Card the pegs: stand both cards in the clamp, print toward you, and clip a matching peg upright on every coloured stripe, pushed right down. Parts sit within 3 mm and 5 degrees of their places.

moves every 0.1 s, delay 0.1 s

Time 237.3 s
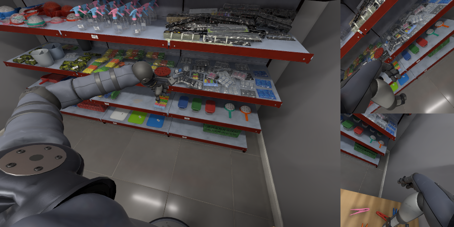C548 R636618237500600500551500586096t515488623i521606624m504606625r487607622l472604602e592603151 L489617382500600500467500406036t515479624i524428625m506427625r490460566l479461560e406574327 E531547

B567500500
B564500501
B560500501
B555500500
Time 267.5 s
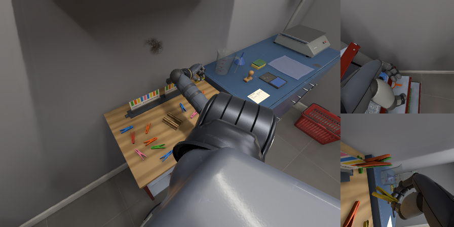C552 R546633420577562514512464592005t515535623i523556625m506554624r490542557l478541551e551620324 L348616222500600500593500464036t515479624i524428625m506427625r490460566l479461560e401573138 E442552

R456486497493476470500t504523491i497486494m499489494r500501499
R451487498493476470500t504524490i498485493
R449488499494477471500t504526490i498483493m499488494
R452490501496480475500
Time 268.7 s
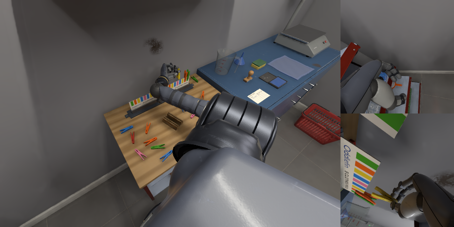C552 R511624424582507556444495583005t516535624i525555625m505553625r490543556l478541551e550614332 L348616222500600500593500464036t515479624i524428625m506427625r490460566l479461560e401573138 E442552

R505502505
R511504509
R515506511
R516507511e508494503
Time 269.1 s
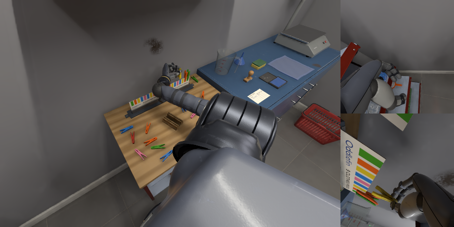C552 R514626427582507556444495583004t516535624i524555625m506553625r490543556l478541551e551613332 L348616222500600500593500464036t515479624i524428625m506427625r490460566l479461560e402573138 E442552

R512509508e505495503
R507511504
R503511501
R500511500
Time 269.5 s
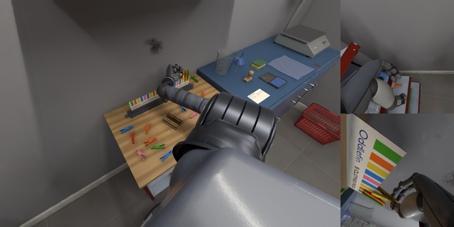C552 R519630430582507556444495583004t516535624i524555625m506553625r490543556l478541551e553612333 L348616222500600500593500464036t515479624i524428625m506427625r490460566l479461560e401573138 E442552

R499509500
R500506500
R500503500t502519493
hold
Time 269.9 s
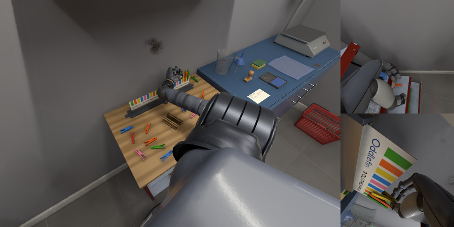C552 R519634430582507556444495583004t516535624i524555625m506553625r490543556l478541551e552613332 L348616222500600500593500464036t515479624i524428625m506427625r490460566l479461560e401573138 E442552

hold
hold
Rt501514495i498491496m500495497
R501499500t501510497i498492497m500497498
R501500500t501508498i499493498m500498499
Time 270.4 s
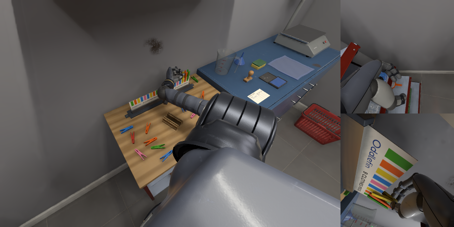C552 R519634430582507556444495583005t516534624i524555625m506553625r490543556l478541551e552613332 L348616222500600500593500464036t515479624i524428625m506427625r490460566l479461560e401573138 E442552

R500502500t501508498i499494498
R500504500t501509498i499494498m500496498
R500504500t500509498i498495498
Rt500509498m500496498r500500501l500500501
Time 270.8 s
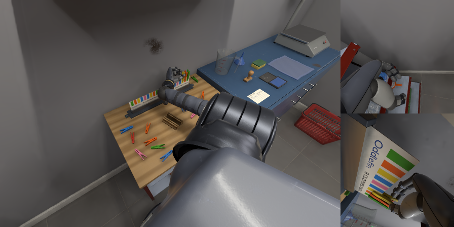C552 R519634430582507556444495583012t515529625i524556626m506557626r490543556l478541551e552613332 L348616222500600500593500464036t515479624i524428625m506427625r490460566l479461560e401573138 E442552

Ri499496498
Rr500499502
Rt501509498l501499501
Rt500507498i499497499m500497499
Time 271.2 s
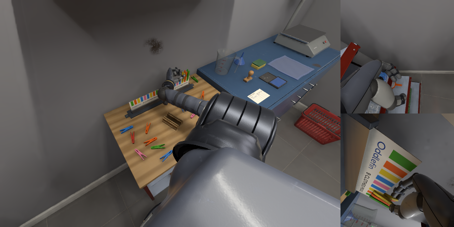C552 R519635430582507556444495583014t515529625i524556625m507558626r490542557l478541552e552613332 L348616222500600500593500464036t515479624i524428625m506427625r490460566l479461560e401573138 E442552

Rt500502500i500499500m500499500r500501500l500501500
R500499500t500499500i500501500m500501500r500501499l499501499
Rt500498500i500502500m500502500
R500499500t500497500i500504500m500503500
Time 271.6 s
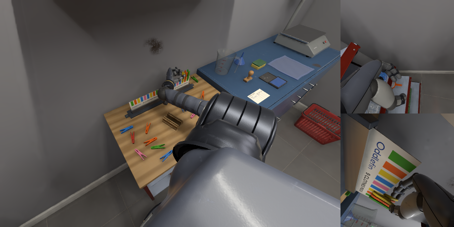C552 R519635430582507556444495583017t515527626i524557626m507559627r490543557l478542552e552613332 L348616222500600500593500464036t515479624i524428625m506427625r490460566l479461560e401573138 E442552

Rt500496500i500505500m500504500
R499498499t500491499i500513500m500513499r500499502l500500502
R491493494t500494499i500512500r500497504l501498505
R485487486t500498499r500498506l501499503
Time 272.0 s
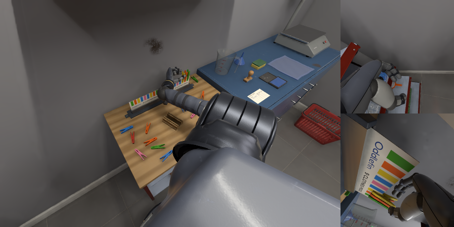C552 R518634430582507556444495583032t515521625i524567626m507568626r490542558l477542553e552613332 L348616222500600500593500464036t515479624i524428625m506427625r490460566l479461560e401573138 E442552

R492482473500500499500l501498505
R504483461500501500500r500500504
R509498457501503507500t500501500l501499503
R509514459502507516500r500500502
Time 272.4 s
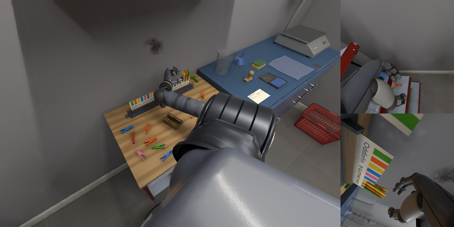C552 R516628417583508556445494583038t515520624i524572626m507573626r490540564l478539558e556614329 L348616222500600500593500464036t515479624i524428625m506427625r490460566l479461560e402573138 E442552

R506519470502512525500l500500501
R504515482503516533500l500500501
R503511488504518536500e480518483
R504510489504520535500r500500501e479516485
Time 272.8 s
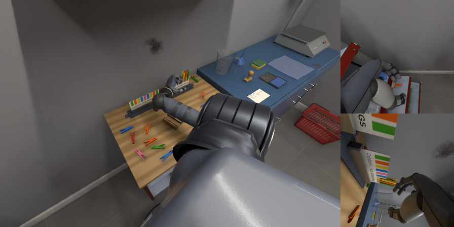C552 R519636404581541541469472591037t515521624i524572626m507573626r490540565l479539559e555622318 L348616222500600500593500464036t515479624i524428625m506427625r490460566l479461560e402573138 E442552

R505509489504521534500
R505509489505522533500
R504509489505524532500
R504509488504525531500
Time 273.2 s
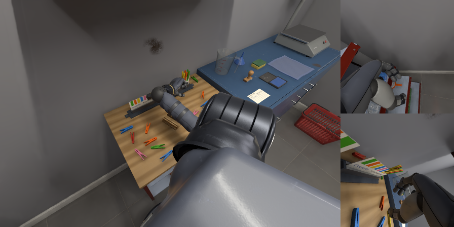C552 R520641399560577522518461590037t515521624i524572626m507573626r490540566l479539560e545628311 L348616222500600500593500464036t515479624i524428625m506427625r490460566l479461560e401573138 E442552

R505509487504527530500
R506510485504529528500e472507489
R506513484503530526500
R506515484502530525500
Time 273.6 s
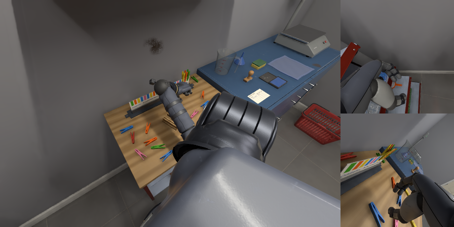C552 R521647392526596509567475570037t515521624i524572626m507573626r490540566l479539560e532633305 L348616222500600500593500464036t515479624i524428625m506427625r490460566l479461560e401573138 E442552

R505519484502528521500
R504522486501524517500
R503522491500515510500
R502519496500506503500
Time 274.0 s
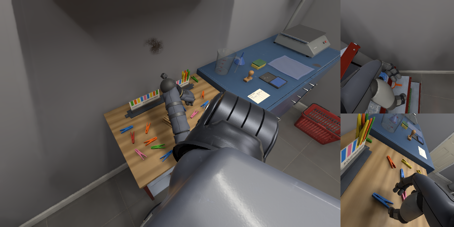C552 R522655385498600507593499537037t515521624i524572626m507573626r490540566l479539560e521634299 L348616222500600500593500464036t515479624i524428625m506427625r490460566l479461560e402573138 E442552

R501511499500502500500
R500504500
hold
hold
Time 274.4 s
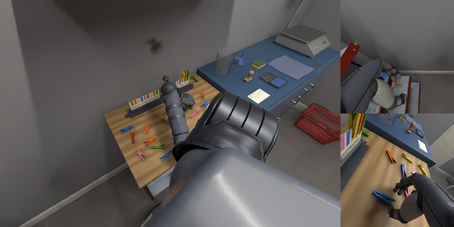C552 R522660385498600507594500534037t515521624i524572626m507573626r490540566l479539560e519634297 L348616222500600500593500464036t515479624i524428625m506427625r490460566l479461560e401573138 E442552

R500506499t500504500i500495500m499495500
R500512499t500505500i500494500
R500512500t500505500i500494500m500494500
R501508501t500504500i500494500m500494500
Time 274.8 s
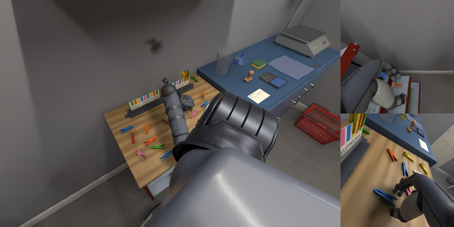C552 R522663385498600507594500534029t515524624i524568626m506569626r490540566l479539560e519635297 L348616222500600500593500464036t515479624i524428625m506427625r490460566l479461560e401573138 E442552

R501504500t500504500i500494500m500495500
Rt500504500i500494500m500494500
R500500500t500504500i500494500m500494500
Rt500504500i500494500m500494500
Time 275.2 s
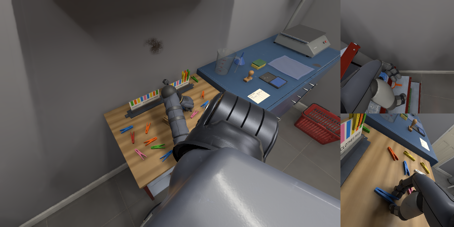C552 R522664385498600507594500534018t515529624i524561626m506562626r490540566l479539560e519635296 L348616222500600500593500464036t515479624i524428625m506427625r490460566l479461560e401573138 E442552

Rt499500500m500499500
Rt500511497i499495498m500495498r500500499l500500499
Rt502522493i498491496m499491495r500500497l501500497
R500498500t504530488i497488494m499487493
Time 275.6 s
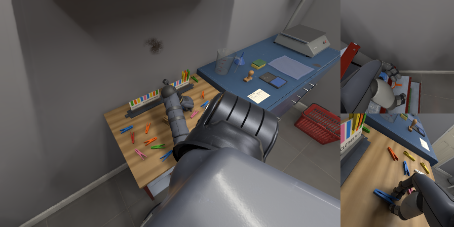C552 R522664385498600507594500534014t515529625i524558626m506560626r490540566l479539559e519635296 L348616222500600500593500464036t515479624i524428625m506427625r490460566l479461560e401573138 E442552

R499486501t504528489r500500497e502499505
R498473504500499499500t503527489i497486494m500487494r500500497l501500497
R493464513500491495500t503524490i497485494
R487460522500481490500r500500497
